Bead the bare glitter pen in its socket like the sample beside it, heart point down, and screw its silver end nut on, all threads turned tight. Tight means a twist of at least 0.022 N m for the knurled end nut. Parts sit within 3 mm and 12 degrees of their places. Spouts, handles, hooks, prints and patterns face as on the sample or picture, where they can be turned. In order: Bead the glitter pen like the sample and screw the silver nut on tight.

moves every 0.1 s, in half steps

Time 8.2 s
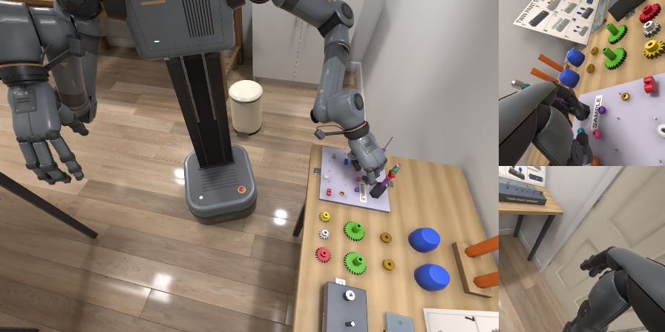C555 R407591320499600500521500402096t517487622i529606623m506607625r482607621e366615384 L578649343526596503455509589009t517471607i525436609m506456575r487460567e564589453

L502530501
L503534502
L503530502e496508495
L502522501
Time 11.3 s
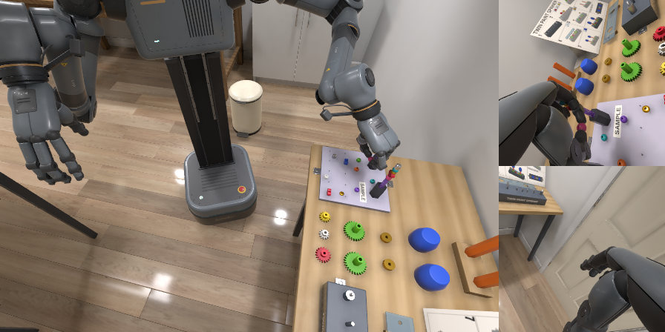C555 R407591320499600500521500402096t517487622i529606623m506607625r482607621e366615384 L578632344526596503455510589001t516467607i525443609m506456564r487458557e568580454

L539434533
L554448544
L555462545
L548472538
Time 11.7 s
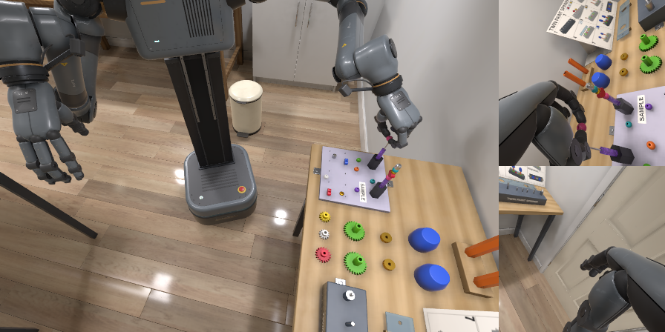C555 R407591320499600500522500402096t517487622i529606623m506607625r482607621e366615384 L590620353526597503455509589001t516467607i525443609m506456564r487458557e569570463

L536480527
L523488517
L511494509
L505498503
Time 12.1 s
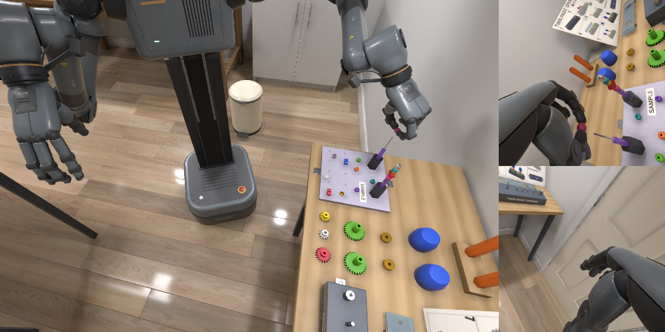C555 R407591320499600500521500402096t517487622i529606624m506607625r482607621e366615384 L594617357526597503455509589001t516467607i525443609m506456564r487458557e567569468

L502500501501500498500
hold
hold
hold
L500504500
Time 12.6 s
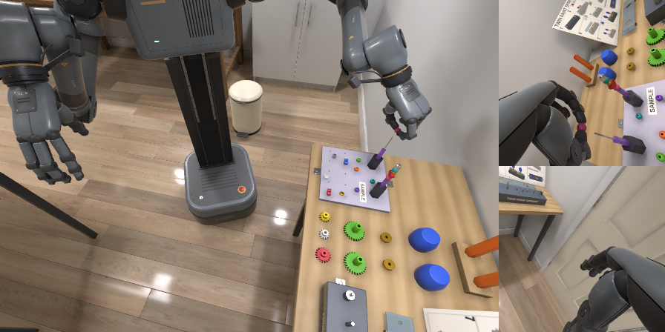C555 R407591320499600500521500402096t517487622i529606624m506607625r482607621e366615384 L594618357527596503455509589001t516467607i525443609m506456564r487458557e567569467

L500508500
L499510502
L499510502
L501510503t502495498m500499500r500499499
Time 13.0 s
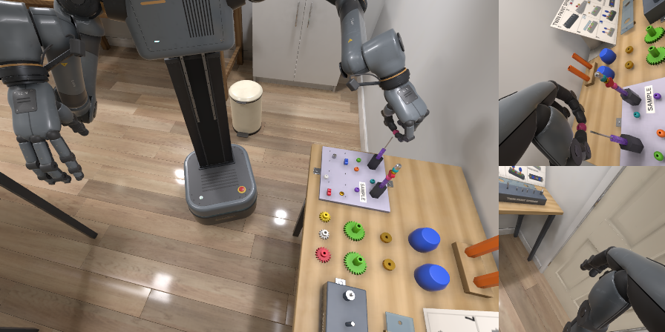C555 R407591320499600500521500402096t517487622i529606623m506607625r482607621e366615384 L594620357527596503455509589001t516467607i525443609m506456564r487458557e567569468

L502510501
L500512500
L498510499
L500510500
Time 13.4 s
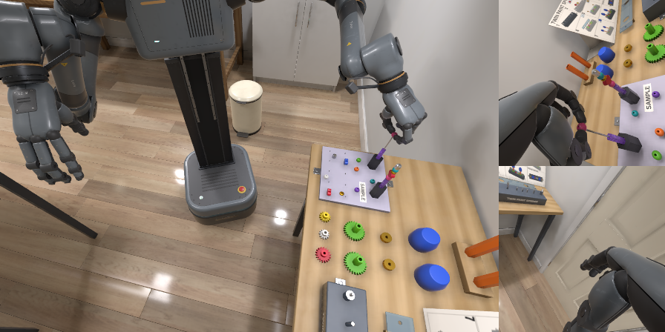C555 R407591320499600500521500402096t517487622i529606623m506607625r482607621e366615384 L594622357527596503455509589001t517467607i525443609m506455564r486457556e567570468

L500510500
L499510502
L499512502499500502500
L502512501499500511500e501496498
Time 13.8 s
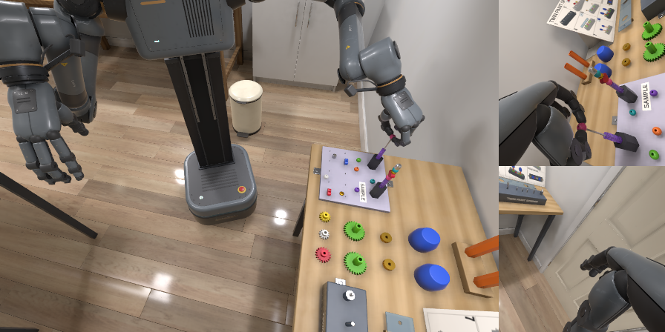C555 R407591320499600500521500402096t517487622i529606624m506607625r482607621e366615384 L594625357525597503455509589001t517467607i525443609m506455564r486457556e567571468

L502510501498500520500
L502508501496500523500
L500510500496500523500
L501510498498500524500
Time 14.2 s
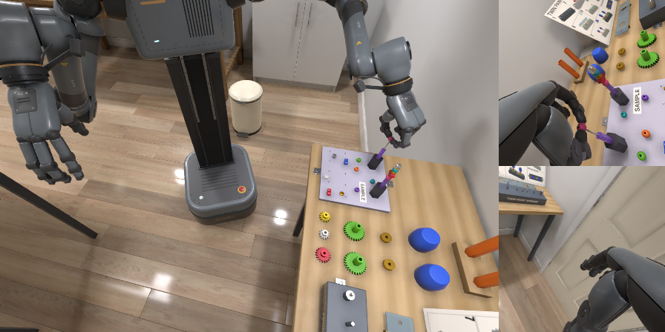C555 R407591320499600500521500402096t517487622i529606623m506607625r482607621e366615384 L594627357509600501454503589001t517467607i525443609m506455564r486457556e567571468

L503510499497500526500
L503510499497498521500
L500512500498498515500
L499512502498500508500
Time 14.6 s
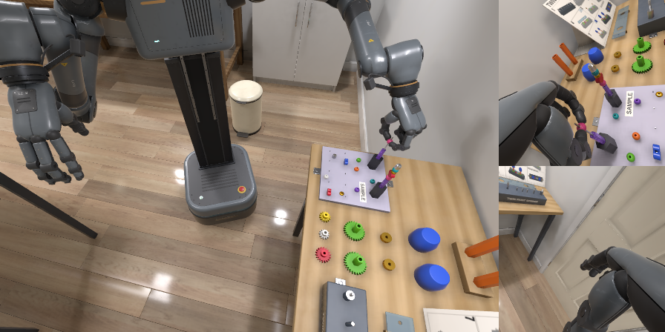C555 R407591320499600500521500402096t517487622i529606624m506607625r482607621e366615384 L593629357495600500453498588001t517467607i525443609m506455564r486457556e567571467

L500510500
L500510500
L500510500
L500510500
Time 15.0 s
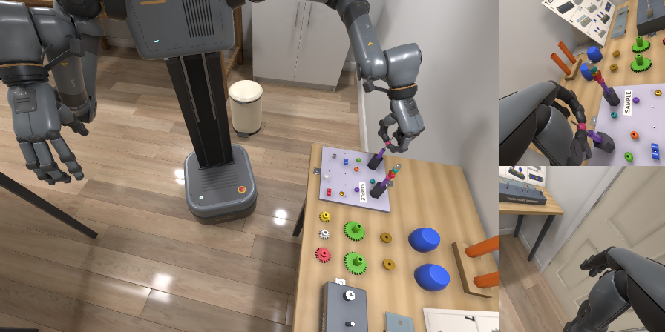C555 R407591320499600500521500402096t517487622i529606624m506607625r482607621e366615384 L593631357494600499454498589001t517467607i525442609m506455564r486457556e567572467

L500510500
L500512500
L500512500
L500510500
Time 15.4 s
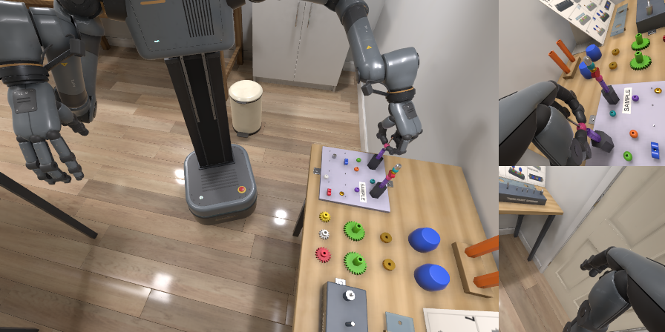C555 R407591320499600500521500402096t517487622i529606624m506607625r482607621e366615384 L593634357494600499454498589001t517467607i525443609m506455564r486457556e567573467

L500510500
L500512500
L500512500
hold
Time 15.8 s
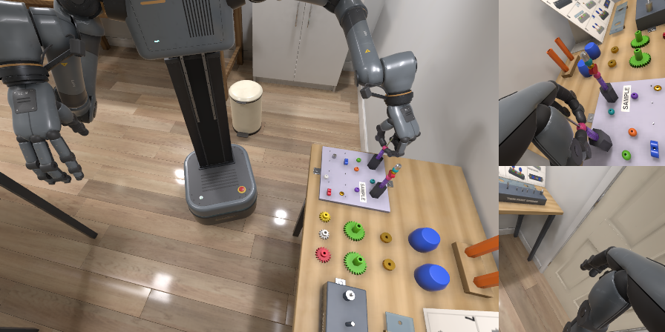C555 R407591320499600500521500402096t517487622i529606623m506607625r482607621e366615384 L593636357494600499454498589001t517467607i525443609m506455564r486457556e566574467

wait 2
Lt501497499i500503499
Lt500499500i500501500
Lt500501500i500499500
Lt500502500i500498500
Lt500502500i500498500
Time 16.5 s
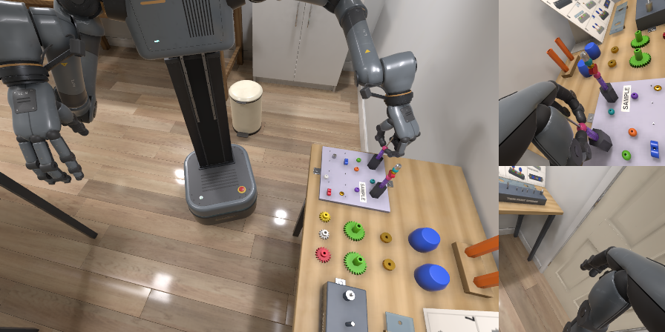C555 R407591320499600500521500402096t517487622i529606623m506607625r482607621e366615384 L593636357494600499454498589003t517468608i525441610m506455564r486457556e566574467

Lt500503500i500497500
Lt500504500i500496500m500500501r500500501
Lt500502500i500496499m500501505r500501505
Lm500502507
